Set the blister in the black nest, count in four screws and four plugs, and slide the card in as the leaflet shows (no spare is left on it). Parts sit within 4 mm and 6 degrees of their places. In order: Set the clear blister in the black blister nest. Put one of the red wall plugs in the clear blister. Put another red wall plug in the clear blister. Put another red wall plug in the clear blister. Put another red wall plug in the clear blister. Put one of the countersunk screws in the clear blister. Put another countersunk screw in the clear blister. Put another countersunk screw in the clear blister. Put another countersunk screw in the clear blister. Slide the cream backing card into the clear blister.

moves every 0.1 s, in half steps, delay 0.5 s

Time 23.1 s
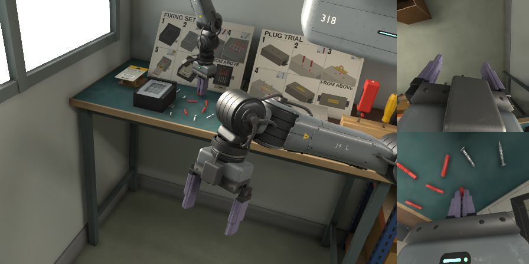C531 R518661603499600500435500576007e494531566 L519628384485596477423503564094e613598405

R393500466499466498500
R400516467499470498500
R415522472500474500500
R449530485500484500500
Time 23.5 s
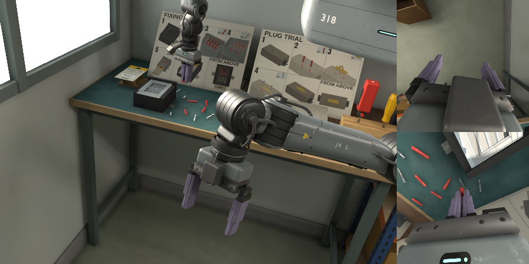C531 R500646597500600501418499558007e494509563 L519628384485596477423503563094e613597405

R485534495500496500504
R500522500
R503508501
hold
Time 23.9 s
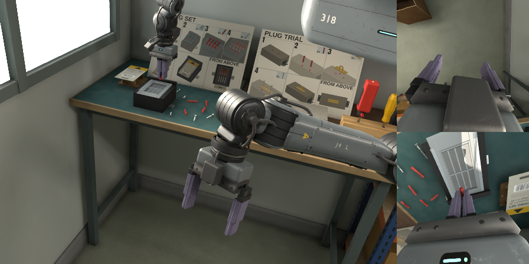C531 R477644590500600500407500535007e492505561 L519628384485596477423503563094e613598405

hold
hold
R500500500
hold
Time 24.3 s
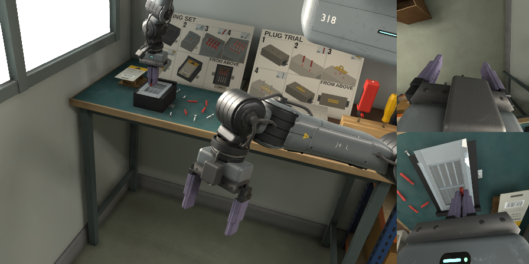C531 R471650588500600500404500529007e491511561 L519628384485596477423503563094e613597405

hold
hold
R500488500
R506476500500504500514
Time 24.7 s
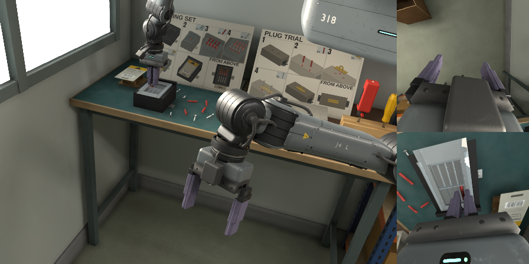C531 R471650588500600500404500529011e491511561 L519628384485596477423503564094e613598405

R539474500500524500500
R575476501500548500500
R601476502500566500500
R612482502498576501500
R612504502498582501500
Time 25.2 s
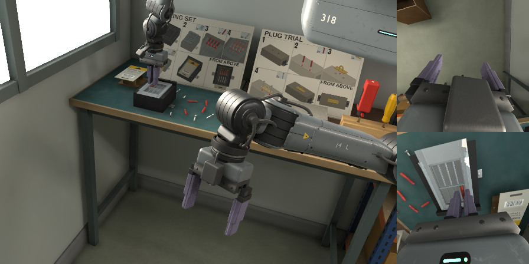C531 R471648588500600501405500530011e491509561 L519628384485596477423503564094e613597405

R606530503500584500500
R577560501500574500500
R545574500500560500500
R522558500500540500500
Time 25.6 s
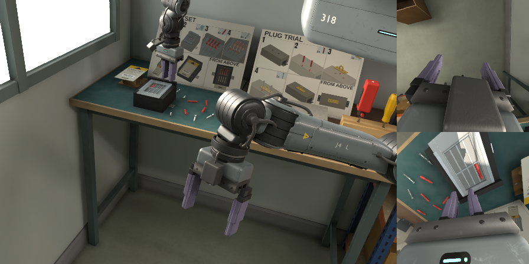C531 R492643589500600500429500570025e494502561 L519628384485596477423503564094e613598405

R511530500500522500500
R504512500
R500504500500502500500
hold
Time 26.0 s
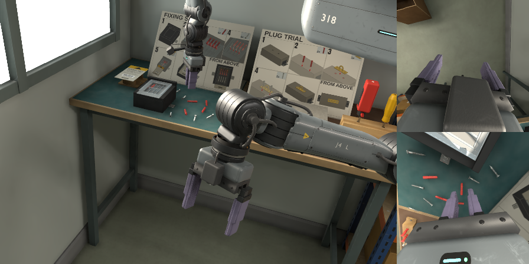C531 R509654589500600500478500598025e494514565 L519628384485596477423503564094e613598405

hold
hold
R500520500
R499538498500502500500
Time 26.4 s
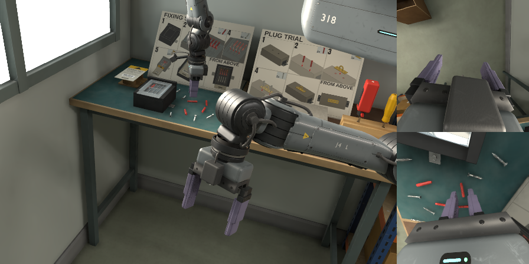C531 R511658589500600500488500599025e493519565 L519628384485596477423503564094e613597405

R500534496
R499522498502502499481
R500512500
R501504502
hold
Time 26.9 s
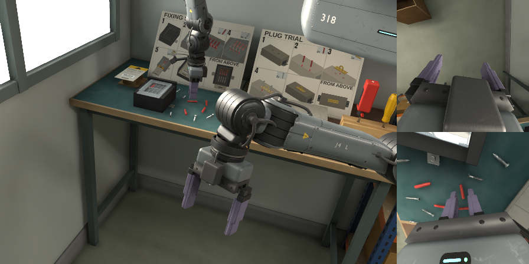C531 R511661589500600500488500599025e493521565 L519628384485596477423503564094e613597405

R500500500
hold
hold
R500500500500500500497
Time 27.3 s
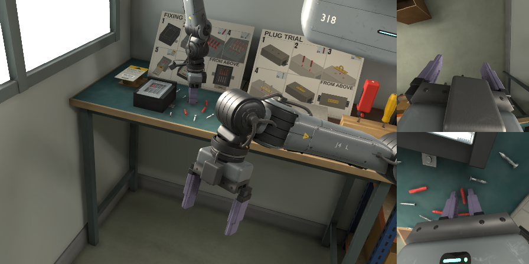C531 R511666589500600501490500599025e493526565 L519628384485596477423503564094e613597405

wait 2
R500490500
R498480501500504500500
R487464501500528500500
R478450498498556501500
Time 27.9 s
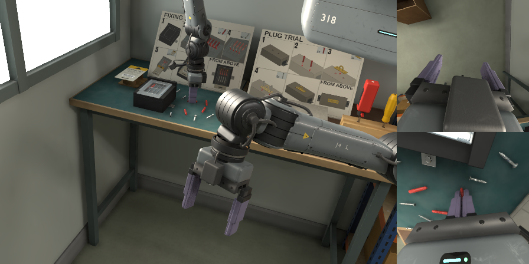C531 R511666589500600501490499599007e493526565 L519628384485596477423503564094e613598405

R470438499498576501500e515428505
R463432499500588500500
R461432500500592500500
R455440500500592500500
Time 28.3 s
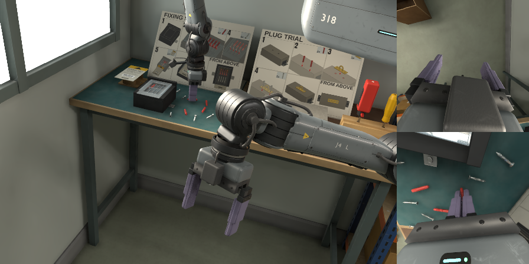C531 R510663589500600501494499600007e493524565 L519628384485596477423503564094e613597405

R441466497500594500500
R428494495500594500500
R422514497500592500500
R422522497500592500500
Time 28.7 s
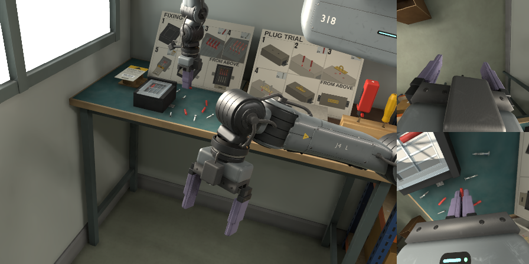C531 R502647588500600500559500581007e497505566 L519628384485596477423503564094e613598405

R428522497500584500500
R442520499500568500500
R466524500500540500500
R489528500500514500504
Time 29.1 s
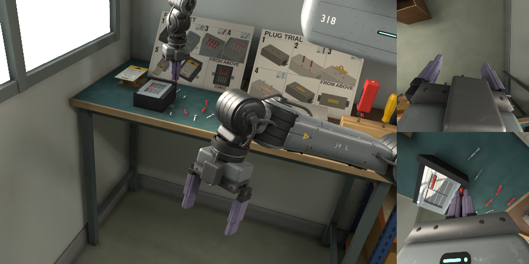C531 R487644588500600500598500522007e500501567 L519628384485596477423503564094e613598405

R500520500
R500508500
hold
hold
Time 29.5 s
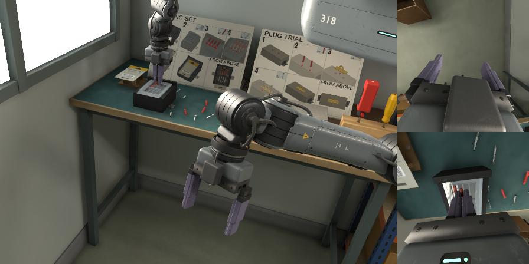C531 R475648587500600500596500473007e499507568 L519628384485596477423503564094e613598405

hold
hold
hold
R500484500
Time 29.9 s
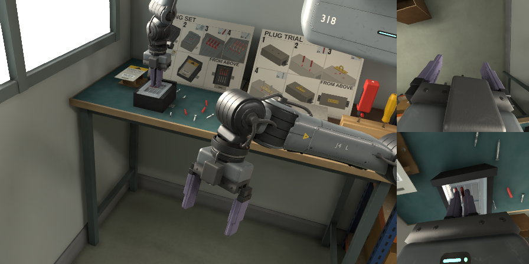C531 R474651587500600500596500471011e498511568 L519628384485596477423503563094e613598405

R507470497500500500514
R543478488e521466509
R580494474
R605504467
R613508466
R612522464500498500500
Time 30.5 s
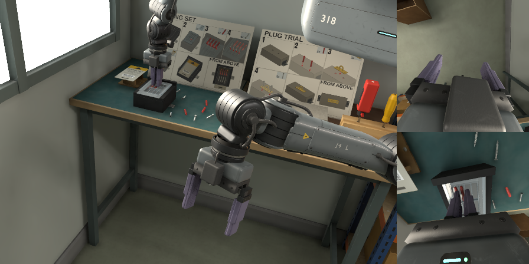C531 R474649587500600500596500471011e498510568 L519628384485596477423503563094e613598405

R609536465
R599542467
R584538473
R558524482e475546486
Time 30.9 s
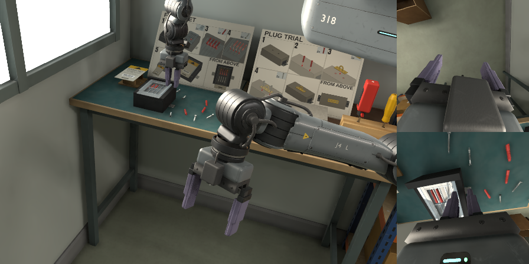C531 R493648582500600501596500471025e502504570 L519628384485596477423503563094e613598405

R531512492e482530487
R514506497e491516493
R504504499
hold
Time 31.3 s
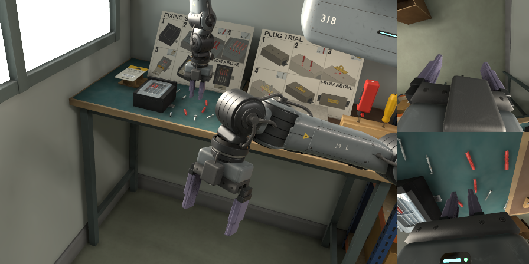C531 R518656574500600501596500472025e498514569 L519628384485596477423503563094e613598405

hold
hold
R500520500
R499538498
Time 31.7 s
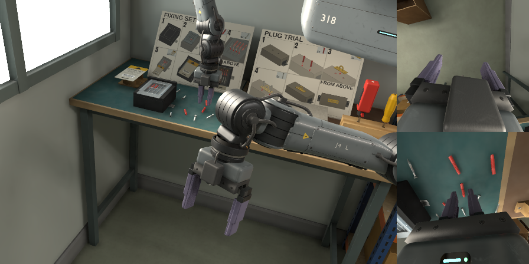C531 R522658572500600501596500472025e495518567 L519628384485596477423503564094e613598405

R499536498
R498522501500500500481
R501510502
R500504500
hold
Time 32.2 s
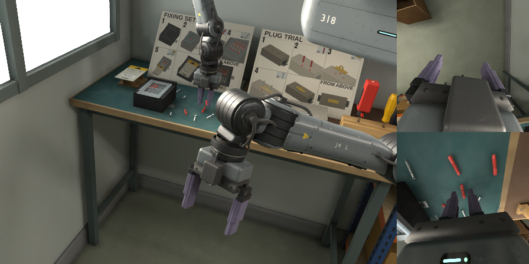C531 R522661572500600500596500472025e495520567 L519628384485596477423503564094e613598405

hold
R500500500500500500497
hold
hold
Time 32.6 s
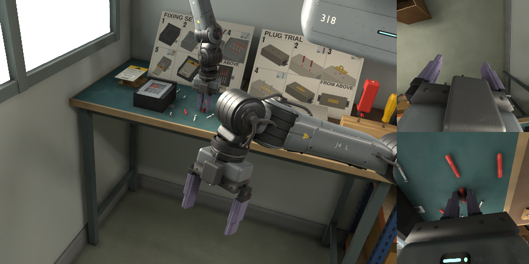C531 R522666572500600500596500472014e494526566 L519628384485596477423503564094e613598405

hold
R500490500
R498482501500496500500
R487478505500472500500
R473476508500442500500
R464474512500420500500
R460470513500410500500
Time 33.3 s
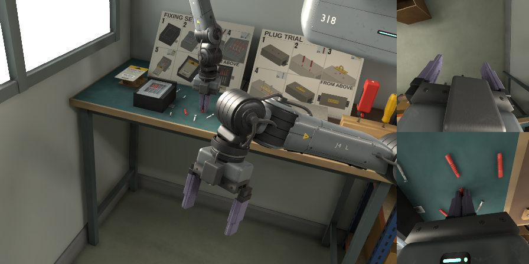C531 R522666572500600500596500472007e494525566 L519628384485596477423503564094e613598405

R456470514498406501500
R456470514500404500500
R456470513500404500500
R456472513500406500500
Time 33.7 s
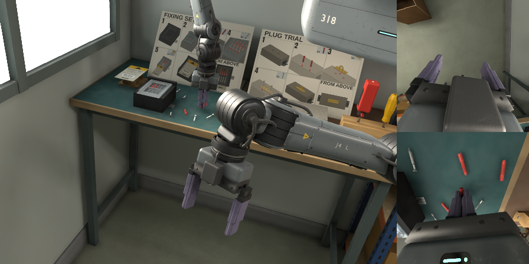C531 R518660574500600500600500502007e495518566 L519628384485596477423503564094e613598405

R456476514500406500500
R454480515500404500500
R452486514500404500500
R452490514500406500500e498492494
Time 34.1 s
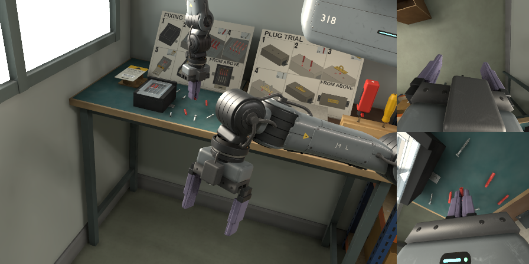C531 R510654576500600500579500561007e496511566 L519628384485596477423503564094e613598405

R451494517500404500500
R449496517500404500500
R450498515500406500500
R450500515500406500500
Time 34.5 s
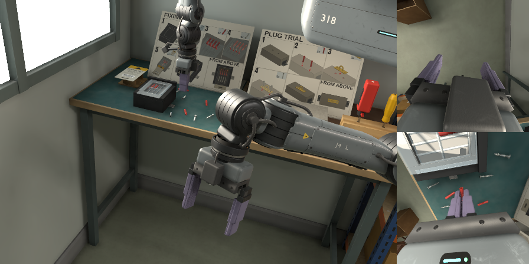C531 R498648580500600500508500600007e495505563 L519628384485596477423503564094e613598405

R453502516500414500500
R460504513500430500500
R479514506501458502500
R494524502500486500504
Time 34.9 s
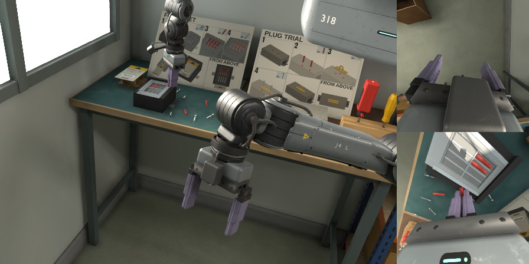C531 R489647583500600500446500584007e494504562 L519628384485596477423503563094e613598405

R500520500500498500500
hold
hold
R500500500
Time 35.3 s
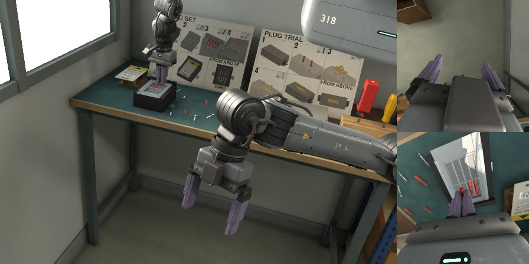C531 R478648586500600500406500535007e491507560 L519628384485596477423503563094e613598405

hold
hold
hold
hold
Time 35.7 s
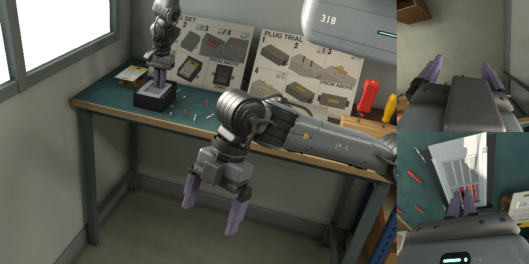C531 R478651586500600500404500529011e491511561 L519628384485596477423503563094e613598405

R500476500
R505458496500498500514
R536474471500484500500
R570502443500470500500
R591516429500462500500
R589522430500460500500
R572540443499462498500
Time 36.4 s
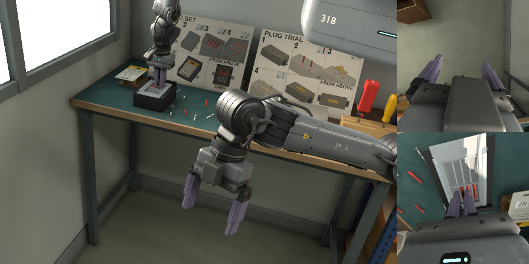C531 R478648586500600500404500529011e491506560 L519628384485596477423503563094e613598405

R556554455499468498500
R534544472500480500500
R518524487500490500500
R507510495500494500500
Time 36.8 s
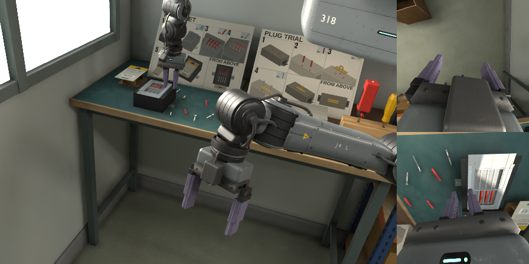C531 R493648574499600500400499505025e491505558 L519628384485596477423503563094e613598405

R500502500500498500500
R500500500
hold
hold
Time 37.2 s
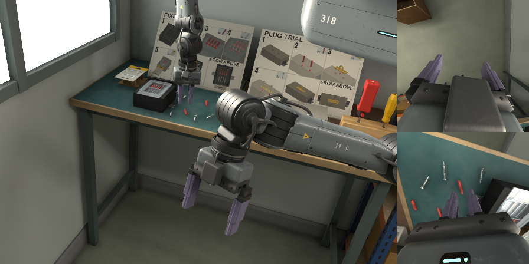C531 R504657565500600500401500485025e490514560 L519628384485596477423503563094e613598405

R500520500
R500540500
R502536499
R500522500500500500481
R500512500
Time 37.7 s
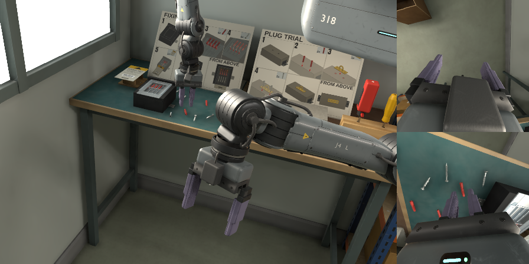C531 R505658565500600500401500483025e490514560 L519628384485596477423503564094e613598405

R500506500
hold
hold
hold
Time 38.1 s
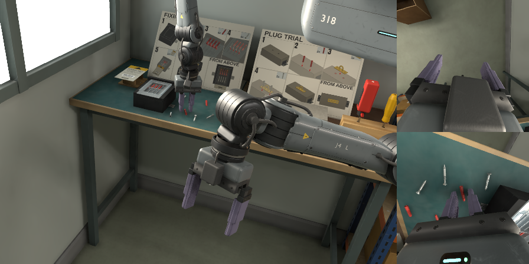C531 R505665565500600500401500484025e490521561 L519628384485596477423503563094e613598405

R501500502500500500497
hold
hold
hold
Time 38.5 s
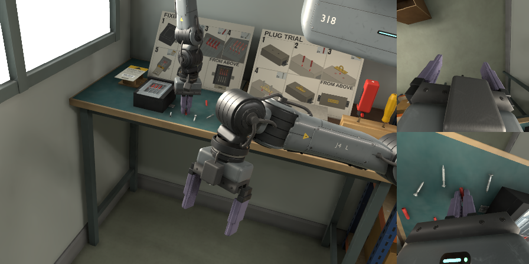C531 R505666565500600500401500483008e490522562 L519628384485596477423503564094e613598405

R499490498
R496476501500502500500
R475450520500516500500
R455428540500530500500e505426492
R436418556500540500500
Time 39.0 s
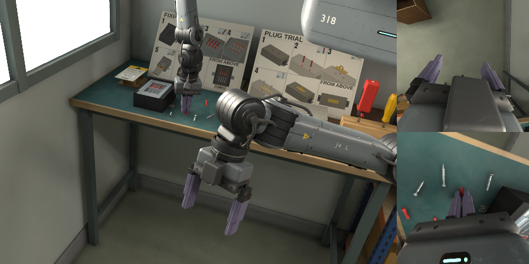C531 R505666565500600500401500483007e490522562 L519628384485596477423503564094e613598405

R424424565500544500500
R420462567500542500500
R427504562500536500500
R458524537500520500500
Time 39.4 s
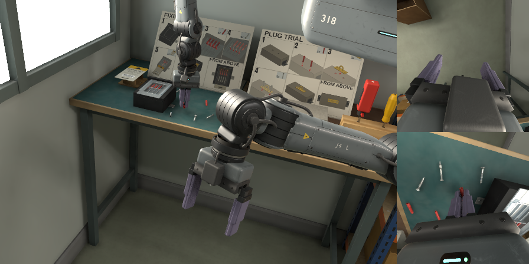C531 R500655569500600500400500495007e490511560 L519628384485596477423503563094e613598405

R487524511500506500504
R500516500
hold
R500502500
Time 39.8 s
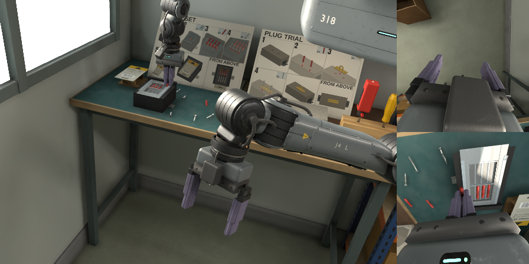C531 R484646582500600500403500524007e492503559 L518628384485596477423503564094e613598405

hold
hold
hold
hold
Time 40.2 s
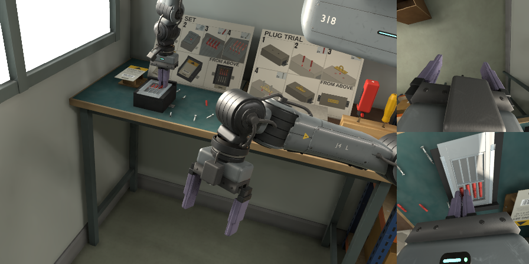C531 R481650585500600500404500530009e491509560 L519628384485596477423503564094e613598405

hold
R500488500
R502476506500500500514
R518468536500508500500
R536468568498518501500
R550484592500526500500
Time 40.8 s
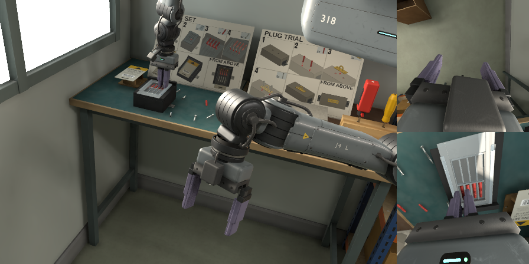C531 R481650585500600500404500529011e491509560 L519628384485596477423503564094e613598405

R551508596500528500500
R536548568500526500500
R520578535500524500500
R509568514500516500500
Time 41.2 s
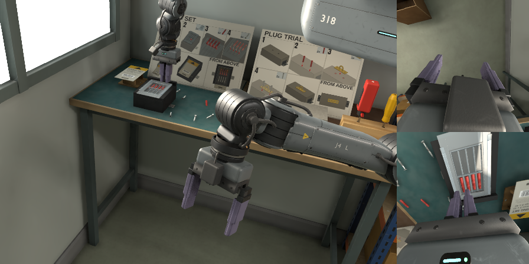C531 R484645590500600500406500534011e492506560 L519628384485596477423503563094e613598405

R505538507500508500500
R500514506
hold
hold
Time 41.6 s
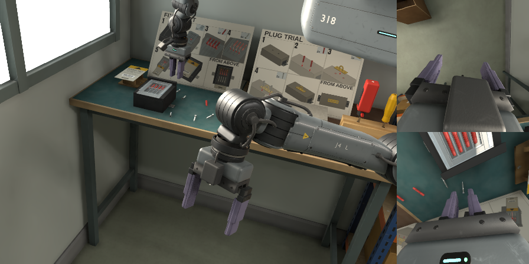C531 R493653608500600500416500554025e493521564 L519628384485596477423503564094e613598405

hold
hold
R501522497501502502500
R500542496501504502500
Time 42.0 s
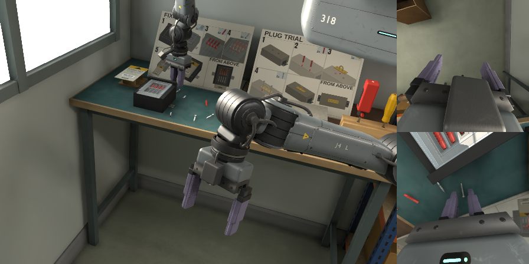C531 R494658609500600500418501557025e493527565 L519628384485596477423503564094e613598405

R502538495
R499522498500500500475
R498510501
hold
R501502502
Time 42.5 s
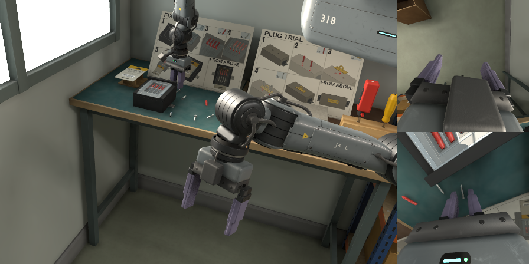C531 R494663609500600500419500558025e493531565 L519628384485596477423503564094e613598405

hold
R500500500
hold
hold
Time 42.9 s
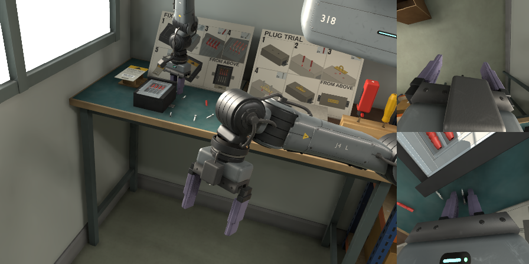C531 R494666609500600500419500558017e494534565 L519628384485596477423503564094e613598405

hold
R500484500
R499466498500506500500
R494456496500534500500
R489452489500566500500
R487448483500584500500
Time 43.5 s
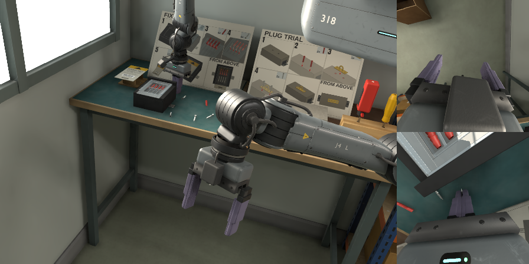C531 R494666609500600500419500558004e494534565 L519628384485596477423503564094e613598405

R485444482500592500500e504432499
R481450477499596498500e512434504
R477462472497598499500e514444503
R471478464500596500500e511458500
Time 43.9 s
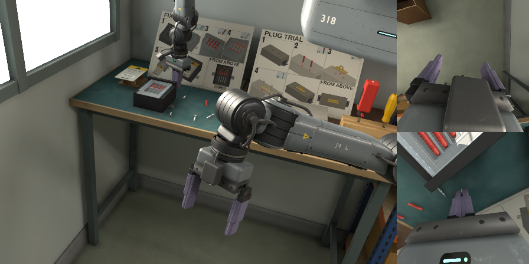C531 R493658608500600500431500572004e493528565 L519628384485596477423503564094e613598405

R465488460500596500500
R461496455500596500500
R459502454500596500500
R458504452500596500500
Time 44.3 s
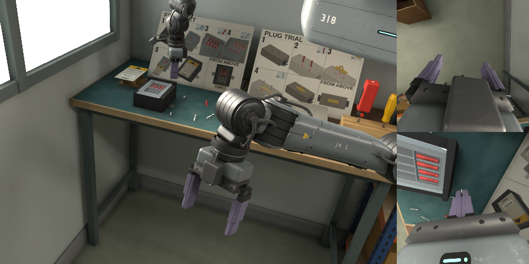C531 R489647603500600500496500600004e494513565 L519628384485596477423503563094e613598405

R460506451500596500500
R460508451500596500500
R460508451500594500500
R463506458500584500500
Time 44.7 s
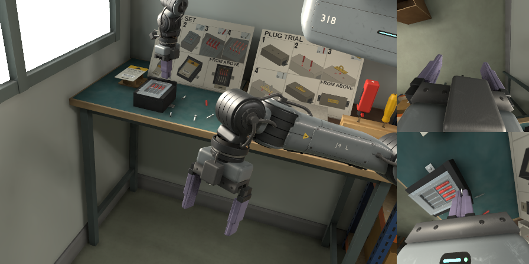C531 R480645593500600500572500570004e497505566 L519628384485596477423503564094e613598405

R471508468500568500500
R485514482500538500500
R496520495500512500510
R500514500500502500506
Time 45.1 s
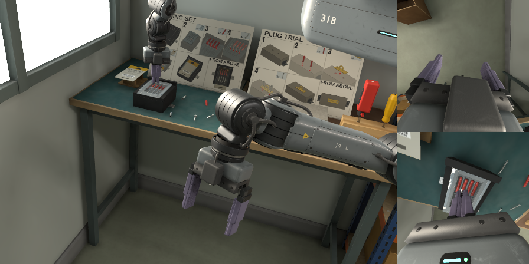C531 R472646583500600500599500512004e498506567 L519628384485596477423503564094e613598405

R500506500
hold
hold
hold
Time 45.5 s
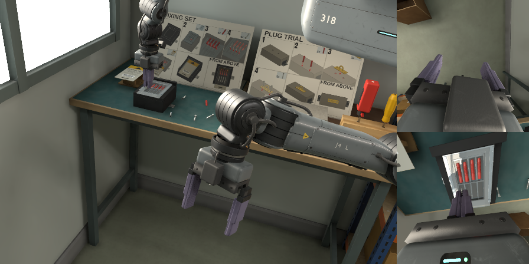C531 R467649577500600500596500471004e498509567 L519628384485596477423503563094e613598405

hold
hold
hold
hold
R500488500
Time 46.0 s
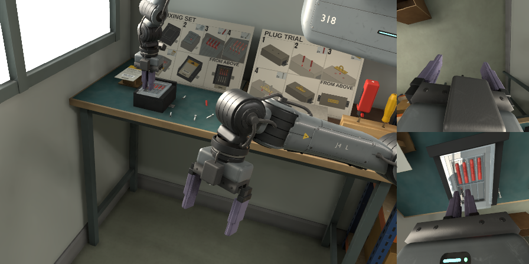C531 R467650577500600500596500471014e497511567 L519628384485596477423503564094e613598405

R507476497500500500516
R538480481500496500500
R573490462500494500500
R600496449500492500500e521472509
R611502443500490500500
